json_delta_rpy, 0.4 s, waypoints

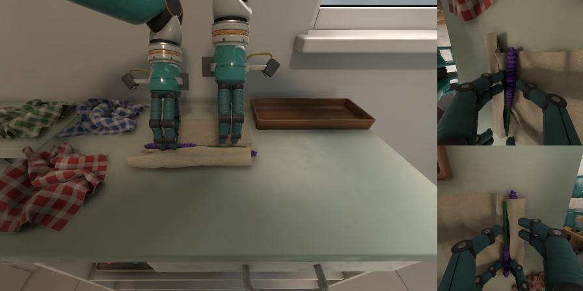R 453 -19 851, -31 0 -95, -95 -3 31, 27, tips 0 -23 146, 12 21 147, -12 21 146. L 460 101 824, -47 1 -88, 88 -1 -47, 21, tips 0 19 145, 12 -19 147, -12 -19 147. Base. Head 0 42. Camera 192 0 1049, 74 0 -67, 0 -100 0

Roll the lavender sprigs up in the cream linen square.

{"right": {"position": {"x": -5.2, "y": -22.4, "z": 0.3}, "rotation": {"roll": 1.2, "pitch": -6.8, "yaw": 6.0}, "thumb": {"thumb_x": 0.0, "thumb_y": -0.5, "thumb_z": 0.1}, "index": {"index_x": 0.0, "index_y": 0.5, "index_z": 0.0}, "middle": {"middle_x": 0.0, "middle_y": 0.3, "middle_z": -0.1}}, "left": {"position": {"x": -0.9, "y": 0.2, "z": -1.9}, "rotation": {"roll": 0.0, "pitch": 0.2, "yaw": 0.0}, "grip": 0.20, "thumb": {"thumb_x": 0.0, "thumb_y": 4.5, "thumb_z": 2.1}, "index": {"index_x": 0.0, "index_y": 0.2, "index_z": -0.3}, "middle": {"middle_x": 0.0, "middle_y": 0.4, "middle_z": -0.4}}}
